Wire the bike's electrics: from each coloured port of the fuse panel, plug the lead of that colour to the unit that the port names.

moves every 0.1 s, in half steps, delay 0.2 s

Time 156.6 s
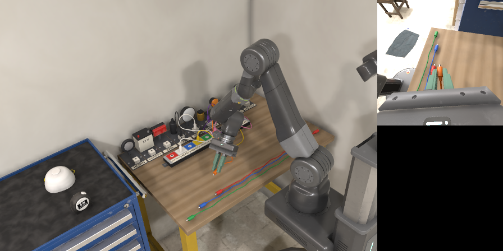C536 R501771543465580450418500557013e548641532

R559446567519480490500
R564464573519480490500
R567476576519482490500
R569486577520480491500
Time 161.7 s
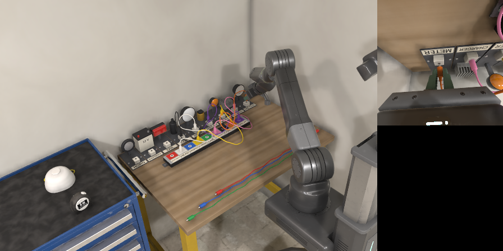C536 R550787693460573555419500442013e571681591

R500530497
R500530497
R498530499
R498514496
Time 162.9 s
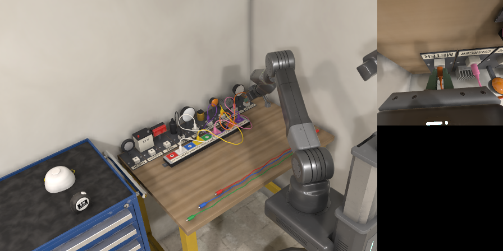C536 R550790693460573556419500442013e572682591

R500496497500500500510
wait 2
R500498497
R501494496500500500509
R504482488
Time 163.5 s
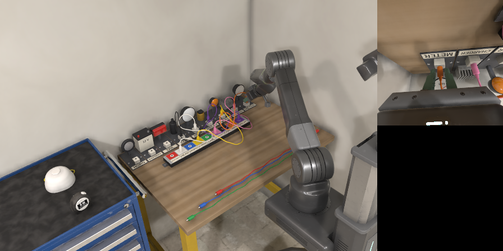C536 R550789693460573556419500442023e572682591

R510462482498502499500
R516440474495504496500
R518424468494508495500
R520412460488514493500
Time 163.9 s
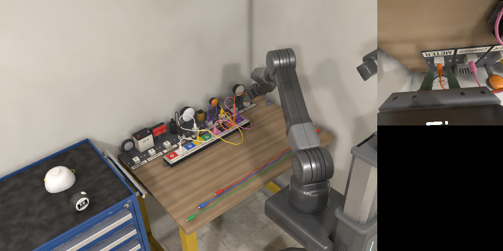C536 R552784690461574555418500443032e572675587

R519410451484518492500
R514412442480522489500
R506422430479524488500
R496436417478524489500
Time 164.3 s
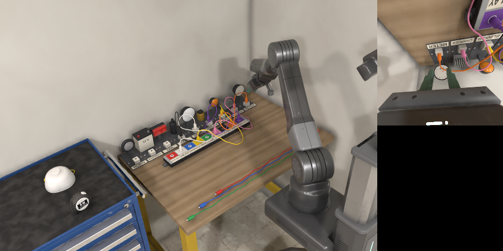C536 R556765681471581552412499452032e571660573

R488452407479524491500
R477470401478524492500
R470484398475524493500
R466494400475524493500
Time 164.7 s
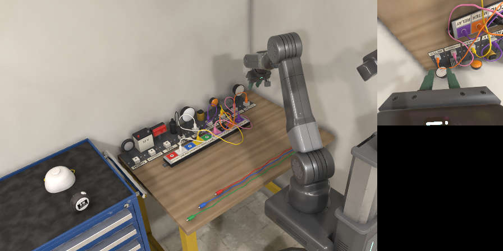C536 R555752663487590542405500469032e567649558

R464500398475524495500
R463502397477524497500
R463502400476522498500
R463502400474522500500
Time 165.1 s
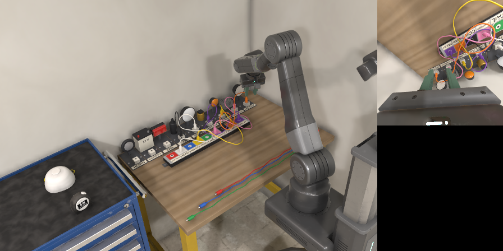C536 R547751641497596526401500488032e563643548

R464502398476524501500
R463502397476524501500
R461502399475524503500
R463504400475524505500
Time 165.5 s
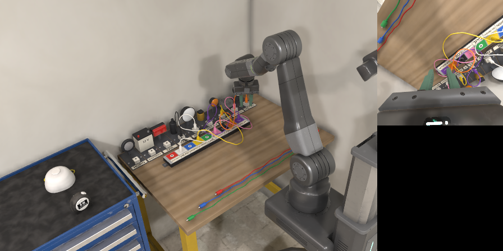C536 R539751619501600509400500506032e561640540

R464504398475522505500
R463502400475522505500
R461502399475524508500
R461502399477524509500
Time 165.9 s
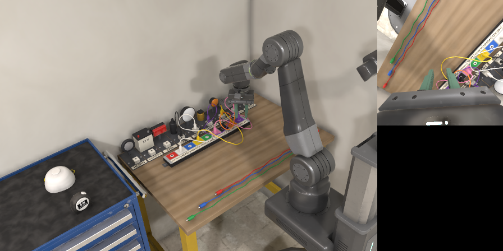C536 R531752597498600491403500524032e561638533

R463500400477524509500
R464502398476524511500
R463504397477524512500
R461504399479524514500
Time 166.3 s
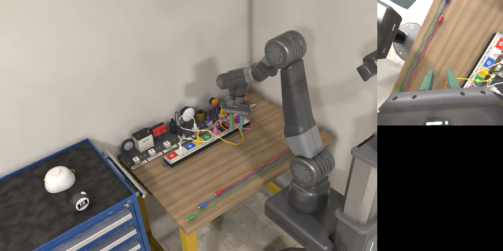C536 R523753574489596475409501541032e562635526

R462508402479524514500
R461520406479524516500
R460536410479524516500
R459552420480524518500
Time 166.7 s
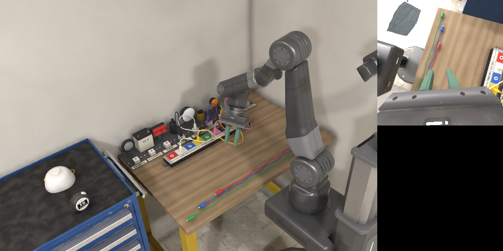C536 R515755552475590464418500557032e563634520

R460566432482524519500
R463580447483524517500
R469586462483522517500
R475580477486522517500
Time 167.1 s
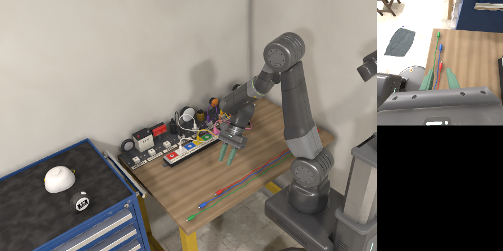C536 R506767535457580458430500571032e553638527

R482568488490520515500
R489550494493514512500
R494534495496508507500
R497520497
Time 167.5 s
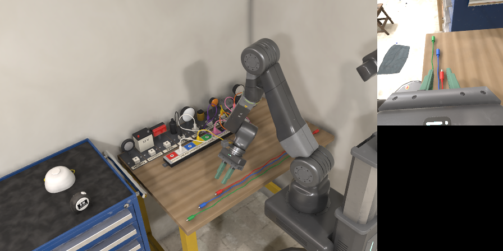C536 R501784531443570458441501581032e540650545

R500510497
hold
hold
R500498500
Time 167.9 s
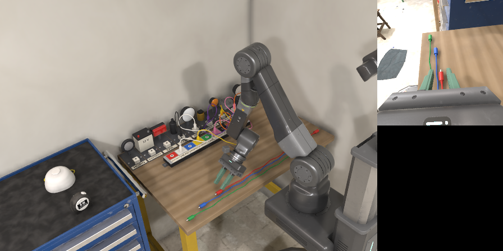C536 R500788530440569459443500582032e538653548

hold
R493502496499498502493
R476512491
R462522490500498500500
R459528487
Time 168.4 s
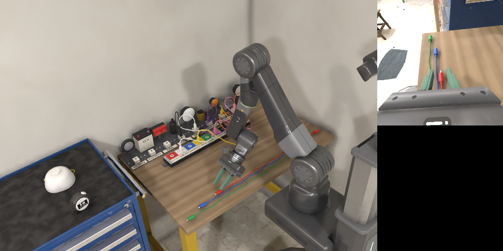C536 R498789529440568458442500582032e535655548

R466528488
R481526492
R495520493
R504508493
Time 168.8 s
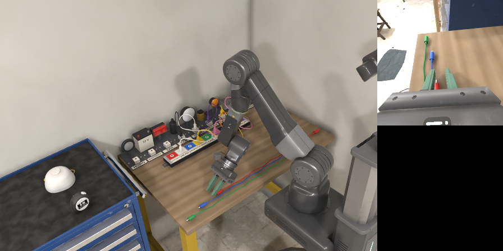C536 R490795527441568457442500581025e527661549

R512500492
R521498494
R527500499
R531500510
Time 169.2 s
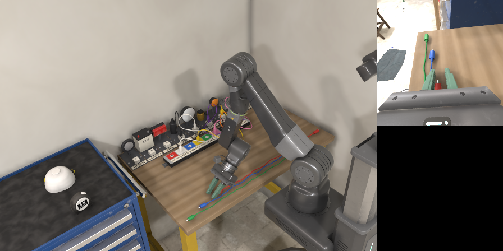C536 R492797526441568457442500581025e526662550

R532498518
R527498517
R521500512
R513500506
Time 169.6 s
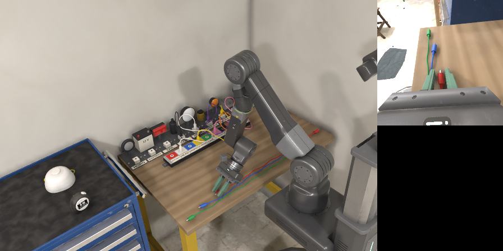C536 R499797529440568457442500581025e530662555

R507500504
hold
hold
R501498498500500500475
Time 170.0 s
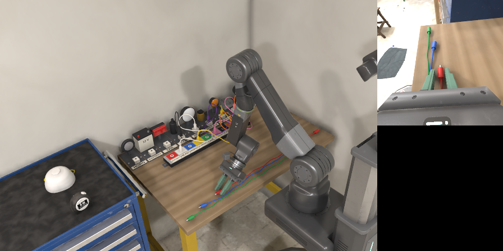C536 R500797530440568457442500581025e532662556

hold
hold
hold
hold
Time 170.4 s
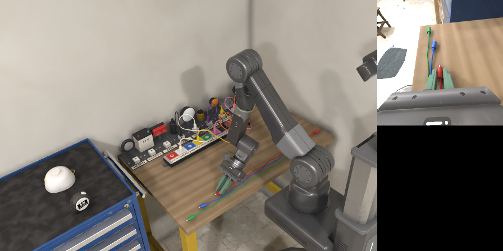C536 R500797530441568457442500581013e532662556

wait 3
R503500500
hold
R503500500
hold
hold
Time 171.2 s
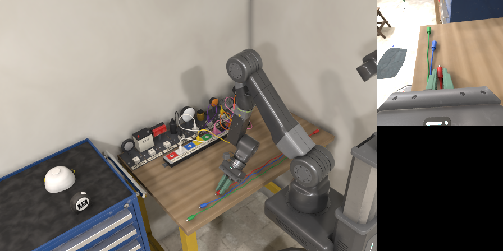C536 R500797530440568457442500581013e532662556

R506484502503498497500
R509466505505496494500
R512444504510490488500
R515430507515486481500
R514416514521484478500
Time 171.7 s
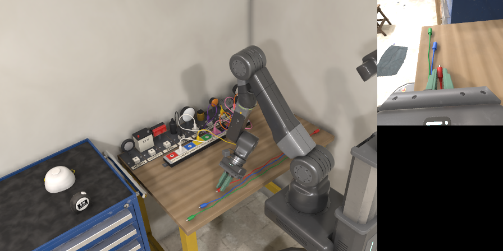C536 R502790531446573458439500579013e537653547

R510410519522482476500
R500408526523482475500
R488412534525482476500
R469424544526482477500
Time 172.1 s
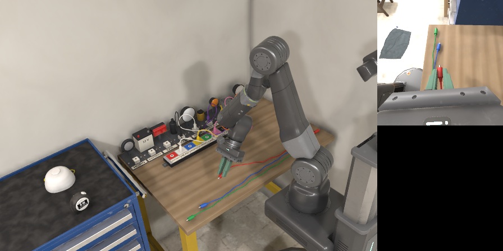C536 R504771535465587464429500570013e553637522

R453438552526482477500
R442454556526482477500
R433470556526482480500
R428482557528480482500
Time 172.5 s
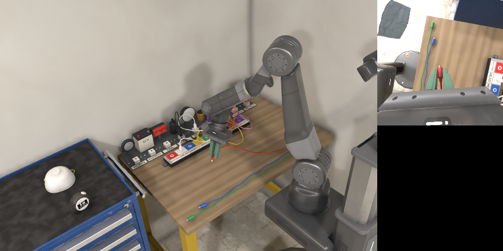C536 R494756546485597479420501560013e554635515

R425490557530480483500
R425492557530482486500
R426492559530482486500
R428494557531482487500
